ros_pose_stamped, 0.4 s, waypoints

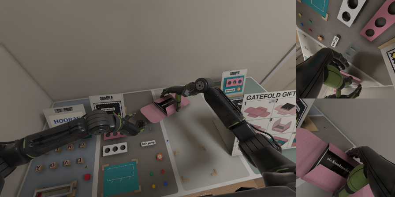R 533 -184 862, -11 26 -96, 84 54 5, 96, tips 16 -16 121, 21 108 123, 4 109 125, -12 115 116, -28 102 103. L 422 7 908, 79 -49 -37, 57 33 75, 26, tips 15 -26 125, 21 -67 125, 4 -67 125, -12 -68 122, -27 -69 109. Base. Head -7 49. Camera 100 -10 1425, 65 -8 -76, -12 -99 0
right_pose: {position: {x: 0.5333, y: -0.1844, z: 0.8623}, orientation: {x: -0.472, y: -0.870, z: -0.089, w: 0.111}}
right_gripper: {position: 0.0960}
right_thumb: {thumb_x: 0.0155, thumb_y: -0.0159, thumb_z: 0.1208}
right_index: {index_x: 0.0210, index_y: 0.1079, index_z: 0.1230}
right_middle: {middle_x: 0.0040, middle_y: 0.1086, middle_z: 0.1247}
right_ring: {ring_x: -0.0123, ring_y: 0.1152, ring_z: 0.1162}
right_little: {little_x: -0.0280, little_y: 0.1022, little_z: 0.1031}
left_pose: {position: {x: 0.4221, y: 0.0067, z: 0.9084}, orientation: {x: 0.566, y: 0.605, z: 0.109, w: 0.548}}
left_gripper: {position: 0.0255}
left_thumb: {thumb_x: 0.0150, thumb_y: -0.0264, thumb_z: 0.1248}
left_index: {index_x: 0.0211, index_y: -0.0670, index_z: 0.1254}
left_middle: {middle_x: 0.0043, middle_y: -0.0669, middle_z: 0.1251}
left_ring: {ring_x: -0.0123, ring_y: -0.0678, ring_z: 0.1215}
left_little: {little_x: -0.0275, little_y: -0.0692, little_z: 0.1090}
base: {forward: 0.0000, left: 0.0000, turn_left: 0.000}
head: {pan: -0.122, tilt: 0.859}

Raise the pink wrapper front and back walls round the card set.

right_pose: {position: {x: 0.5335, y: -0.1846, z: 0.8621}, orientation: {x: -0.472, y: -0.870, z: -0.089, w: 0.111}}
right_gripper: {position: 0.0943}
right_thumb: {thumb_x: 0.0143, thumb_y: -0.0068, thumb_z: 0.1225}
right_index: {index_x: 0.0208, index_y: 0.0970, index_z: 0.1261}
right_middle: {middle_x: 0.0047, middle_y: 0.0996, middle_z: 0.1264}
right_ring: {ring_x: -0.0123, ring_y: 0.1150, ring_z: 0.1163}
right_little: {little_x: -0.0280, little_y: 0.1021, little_z: 0.1032}
left_pose: {position: {x: 0.4122, y: 0.0016, z: 0.8906}, orientation: {x: 0.713, y: 0.414, z: 0.145, w: 0.547}}
left_gripper: {position: 0.0257}
left_thumb: {thumb_x: 0.0149, thumb_y: -0.0266, thumb_z: 0.1247}
left_index: {index_x: 0.0211, index_y: -0.0675, index_z: 0.1254}
left_middle: {middle_x: 0.0043, middle_y: -0.0667, middle_z: 0.1251}
base: {forward: 0.0001, left: -0.0001, turn_left: 0.000}
